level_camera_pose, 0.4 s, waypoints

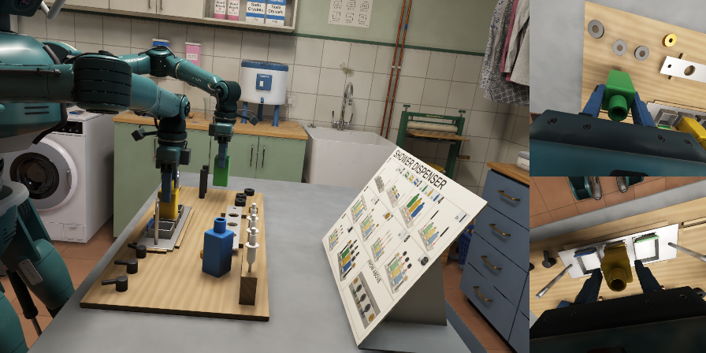R -202 325 972, -1 100 0, -2 0 100, 58. L -99 297 1227, 0 100 0, 0 0 -100, 44. Base. Camera 426, 3 26 97, 99 -10 0
R450581493499600500498500600058 L475574557500600500500500400044 B500500500

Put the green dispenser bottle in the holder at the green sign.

R451565492499600500499500600058 L470554547499600500500500400034
